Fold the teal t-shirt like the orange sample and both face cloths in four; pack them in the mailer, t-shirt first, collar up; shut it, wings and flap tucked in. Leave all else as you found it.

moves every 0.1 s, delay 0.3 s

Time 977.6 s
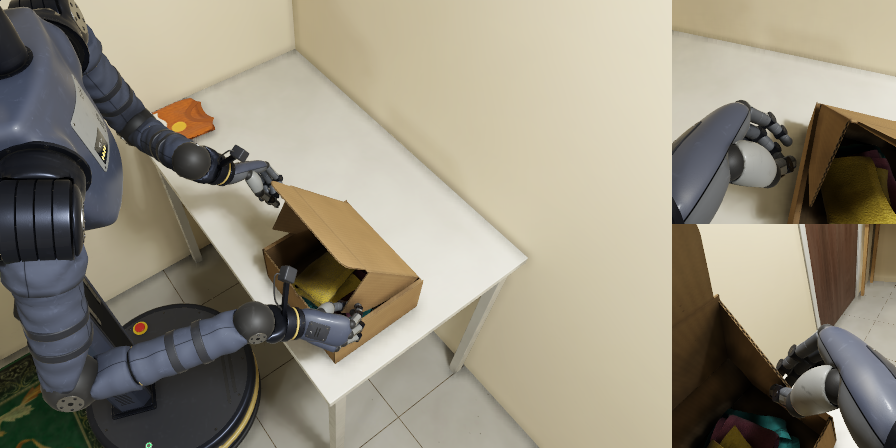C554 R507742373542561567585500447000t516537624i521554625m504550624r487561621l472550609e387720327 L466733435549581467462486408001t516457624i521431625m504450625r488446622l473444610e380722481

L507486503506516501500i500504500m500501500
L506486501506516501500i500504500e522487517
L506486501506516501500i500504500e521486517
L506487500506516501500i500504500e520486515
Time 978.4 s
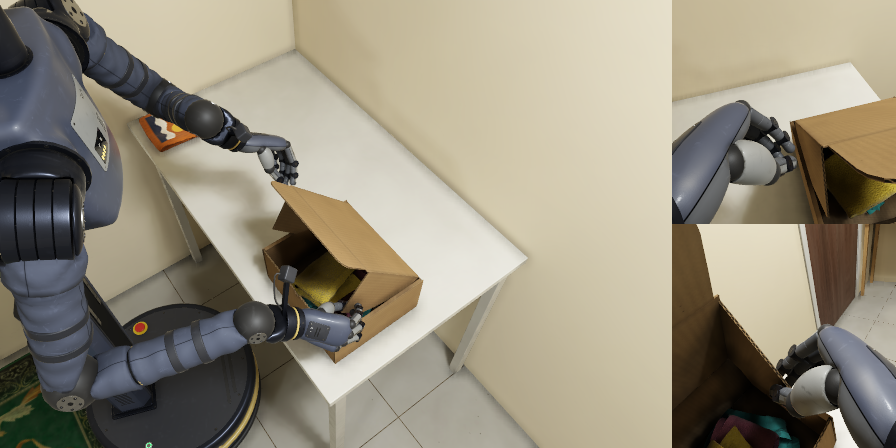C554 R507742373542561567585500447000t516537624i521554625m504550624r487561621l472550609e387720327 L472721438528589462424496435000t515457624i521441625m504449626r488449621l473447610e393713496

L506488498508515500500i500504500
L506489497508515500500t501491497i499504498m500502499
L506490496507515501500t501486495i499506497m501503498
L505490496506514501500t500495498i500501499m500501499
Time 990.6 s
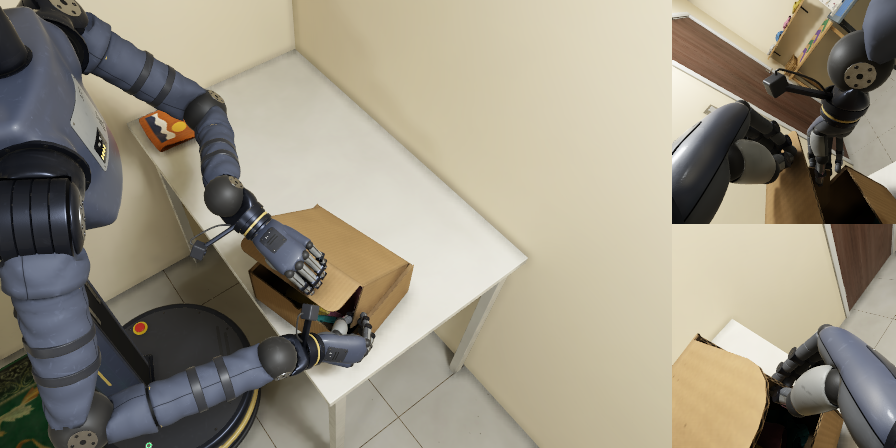C554 R511748370527549583590519460000t515536625i520550625m505551625r487561621l474550609e399712308 L486718372550586488444542572000t514451622i522446626m504449625r488449621l473447610e424702471

L498511498505499495500i500502500
L498510499506500496500t502495497i500506498m500503498e504496500
L498511500506500496500t502487494i499510496m501505497e507493501
L500511501506500495500t503485493i499511495m501506497
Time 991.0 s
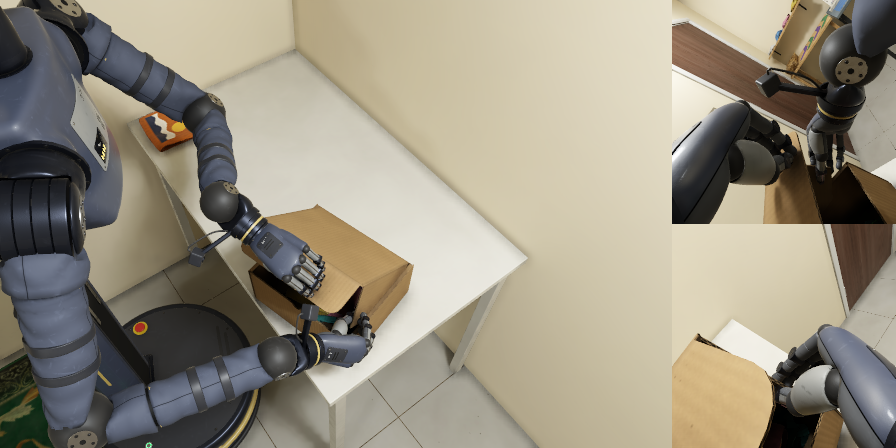C554 R511748370527549583589519460000t515536625i520550625m505551625r487561621l474550609e399712308 L486719372555583493446542573000t514452622i522445626m504448626r488449621l473447610e424703469

L500510501506500495500
L500510501506500496500i498510496
L499510501506500496500t503486494
L500510502506500495500
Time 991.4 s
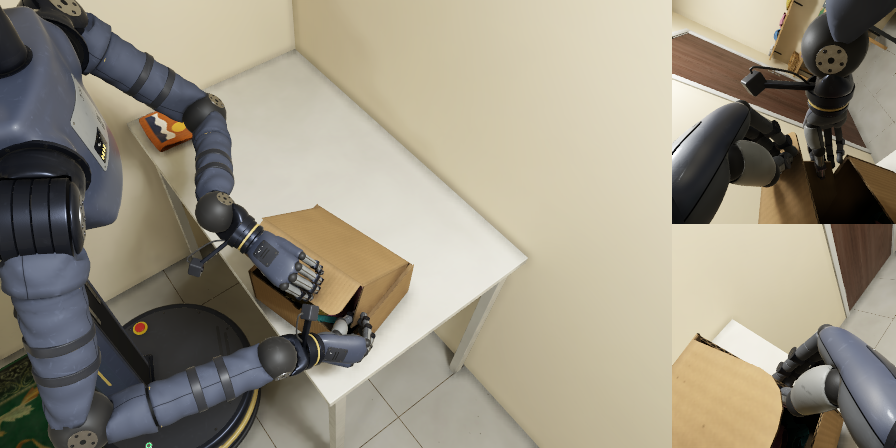C554 R511748370527549583589519460000t515536625i520551625m505551625r487561621l474550609e399712308 L486722372560580499449540576000t514451621i522446625m503449625r488449621l473447610e424702468

L501510502506499495500i498511495m501506497
L501510502505499495500t503486494
L502510502505500495500
L502510503506500495500
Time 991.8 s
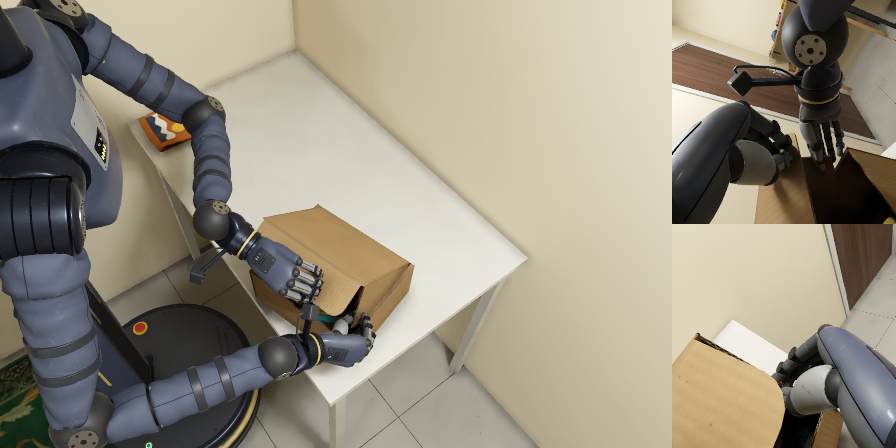C554 R511748370527549583590519460000t516536625i520551625m505552625r487561621l474551609e400712308 L486725373566575506452537580000t514450621i522446625m503449625r488449621l473447610e424703467

L502509503506500496500
L501507502
L501504501501500499500i498512496
hold
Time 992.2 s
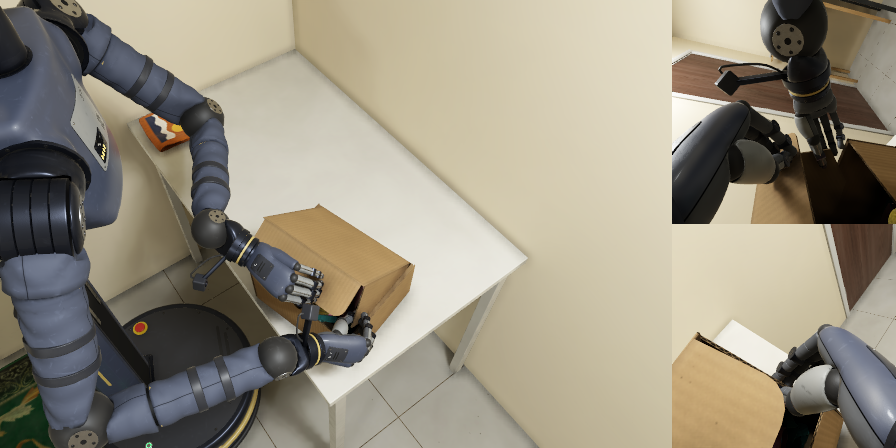C554 R511748370527549583590519460000t516536625i520551625m505552625r487561621l474551609e400712308 L487727373571570510454535582000t514450622i522445625m503449625r488449621l473447610e423704466

hold
L502505502503499498500i499512495
L504507504505499496500
L505507505506500496500
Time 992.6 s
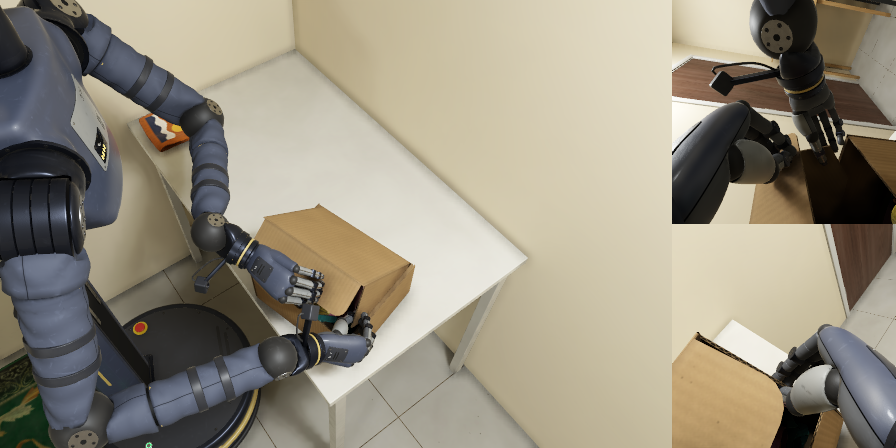C554 R511748370527549583590519460000t516536625i520551625m505552625r487561621l474551609e400712308 L487728374573567513456533583000t514450622i521445626m503449625r488449621l473447610e423704466

Rt502511496m500494497l492500501 L505508505505500496500e500500501
L505508505505499495500e496504500
L504508505505499495500e496504499
L504507505505500496500e499501500
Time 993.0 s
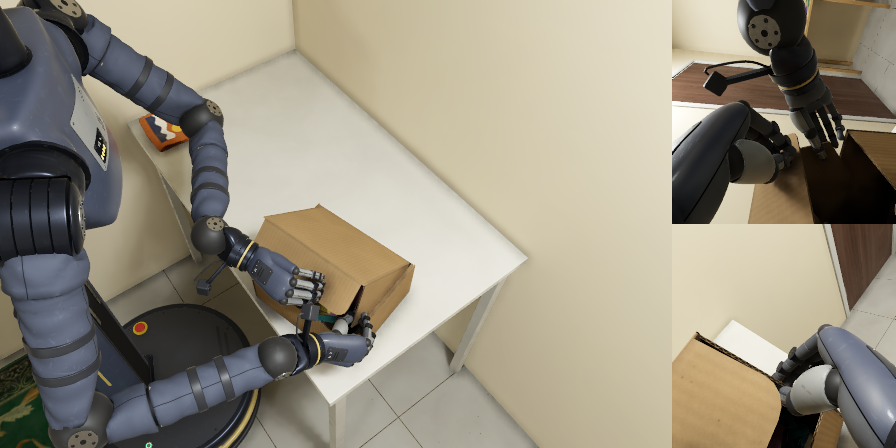C554 R511748370527549583590519460000t516537625i520551625m505552625r487561621l473551609e400712308 L488729375576563516456531584000t514450622i521445626m503450625r488449621l473447610e423704466

L504507505505500496500t503487494m501507497r500504500l500502500
L505507505506499495500t503494498i499508497m501505499l500504500
L505507506506499495500t501503501i500502499m501503500e497502500
L505507506505500496500t501504501m501502500e495505500
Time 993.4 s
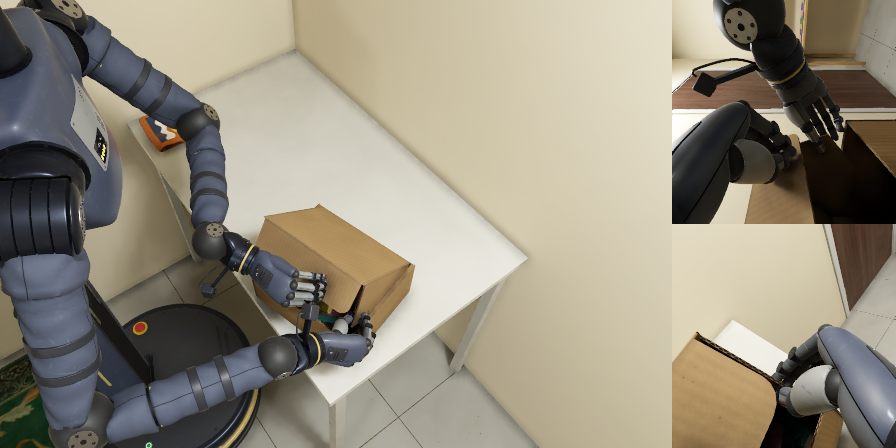C554 R511747370527549583590519460000t516537625i520551625m504552625r487561621l473551609e400712308 L489731376580556520458528587000t514450622i521445626m503449625r488449621l473447610e421706465

L505507506505500496500t501503500i501502500m500501500e496504501
L505506506t500502500
L505506506501499499500
L504505506t500501500
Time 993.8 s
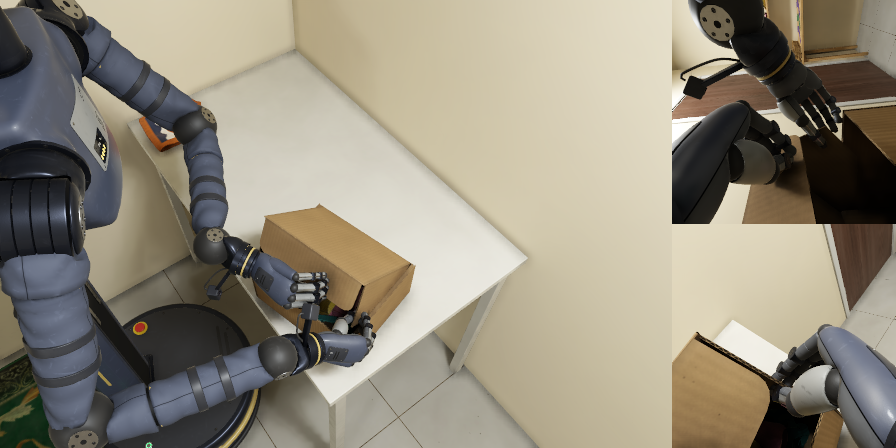C554 R511747370527549583590519460000t516536624i520551625m504552625r487561621l473551609e400712308 L490733378584549524460524589000t514452623i521445626m504450626r488453621l473451610e418708465

Lm500499500r500497500l500496500
Lr500497500
Rt501510497
L502502502i499501499
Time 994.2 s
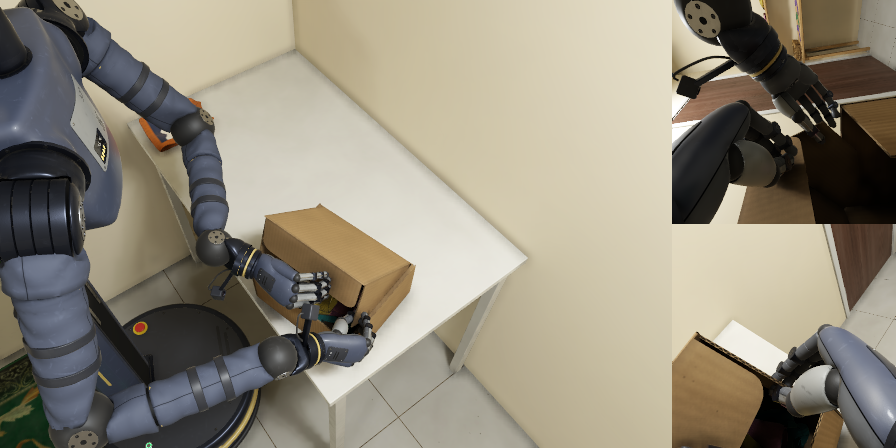C554 R511747370527549583590519460000t516536624i520551625m504552625r487561621l473551609e400712308 L492734379586545526461523589000t514454622i522445626m503451626r488453621l473451610e417709465

L498500501499500502500
L494497500497500504500
L494495498495500505500m500501499
L495494497493500507500m500504499l500504500
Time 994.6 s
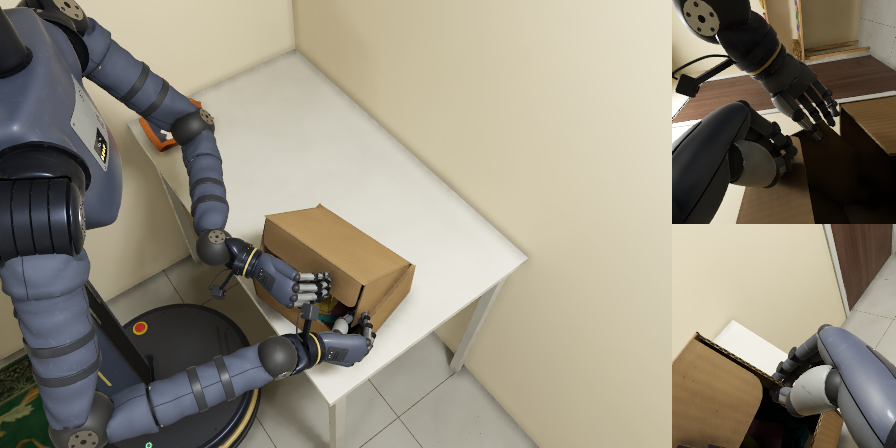C554 R511747371527549583590519460000t516536625i520551625m504552625r487561621l473551609e400712308 L492734379585545526461523589000t514454622i522445626m503450626r488451621l473448610e417709465

L496493497492500508500
L497492497493499508500m501504499
L498492498493499507500
L498492497492500507500m501501498l500497500
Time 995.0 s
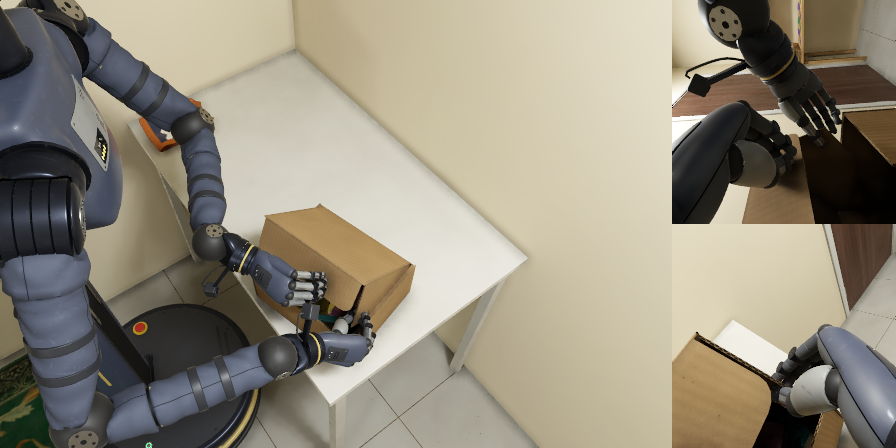C554 R511747371527549583589519460000t516536625i520551625m504552625r487561621l472550609e400712308 L489732378582553521460526588000t514454622i522445626m503448626r488450621l472448610e417709466

L498492498492500507500l500496500e511490506
L498491498492500507500t501494498i500505498m501503498r500501500e517485508
L498492498493500508500t501493498i499506498e515487507
L498492497493500507500t502492498i499506498
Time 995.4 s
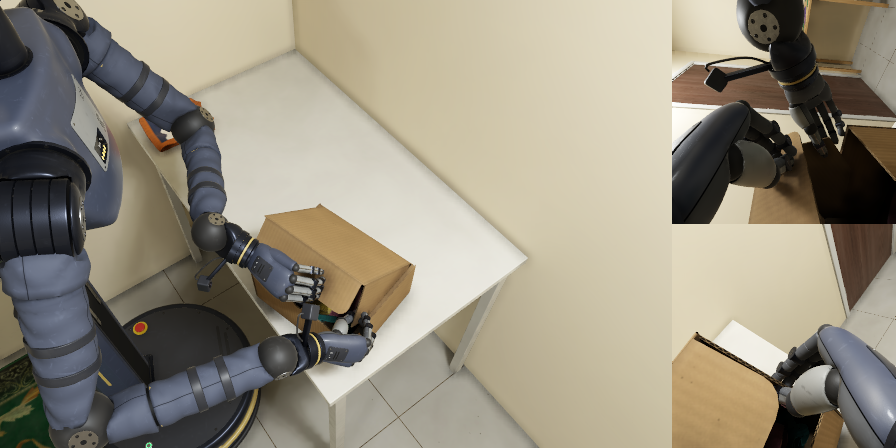C554 R511747370527549583589519460000t516536625i520551625m504551625r487561621l472550609e400712308 L488729376575564515457531585000t514454622i522445626m504450626r488450621l473451610e417709466

L498495498496500504500t502492498i499507498m500504498
L498499499498500502500t502491497i499508497
L499501499t502490496i499509496m500505497r500500499
Lt502492497i499507497m500504498
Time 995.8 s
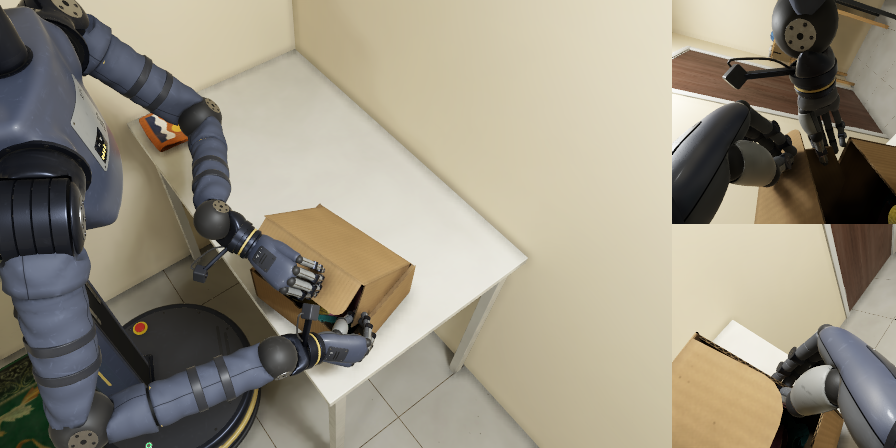C554 R511747370527549583589519460000t516536625i520551625m504551625r487561621l472550609e400712308 L487725375568573507453536581000t514452622i522445626m504449626r488451621l472447610e421705469

Lt501501500i499502499m500502499r500499500
Lt501503500m500501499r500498501
Li500502499
L500502499
Li500502500
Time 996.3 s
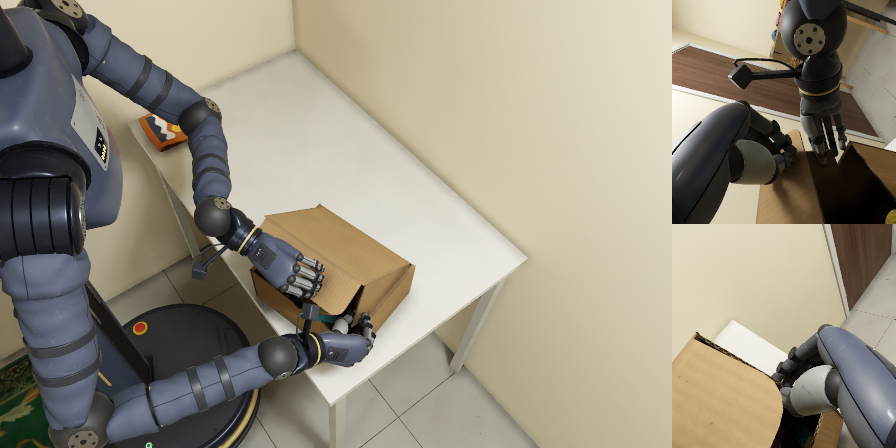C554 R511747370527549583589519460000t516536625i520551625m504551625r487561621l472550609e400712308 L487724375567574506452536580000t514451622i522445626m503449626r488451620l472447610e421705469

hold
Rt500510497m500494497
hold
L499499499
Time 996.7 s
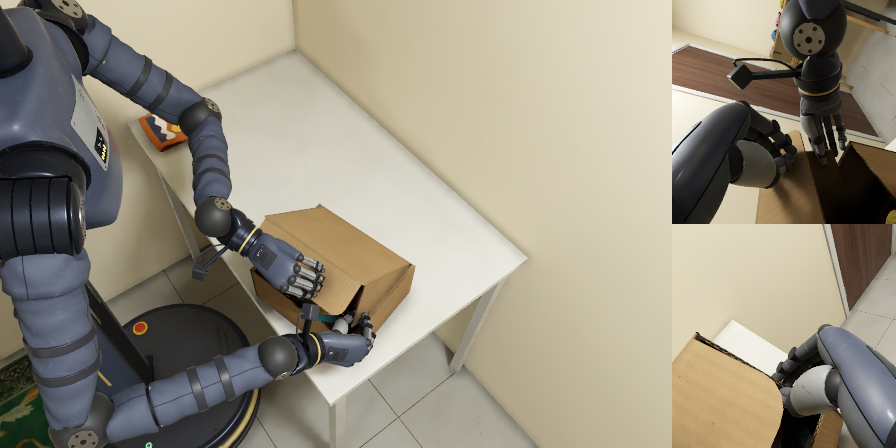C554 R511747370527549583589519460000t516536625i520551625m504551625r487561621l473550609e400712308 L487725375567574506452536580000t514454622i522445626m503449625r488449621l472447610e421705468

L499494499499500502500
L500490500498500504500
L500488501497499505500
L499487501497499506500
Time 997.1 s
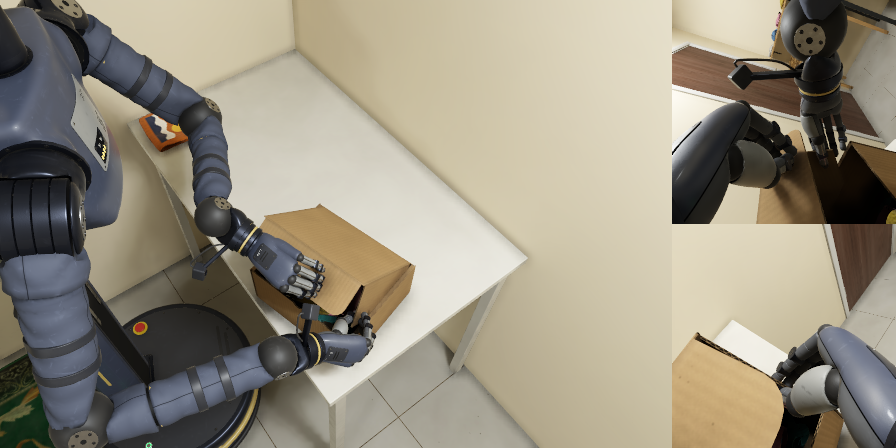C554 R511747370527549583589519460000t515536625i520551625m504551625r487561621l472550609e400712308 L487724375566575506452536580000t514454622i522445626m503449625r488449621l472447610e421705468

L499486501496499506500
L499487502496499506500
L498488504496499507500i500502499
L498490505496499508500
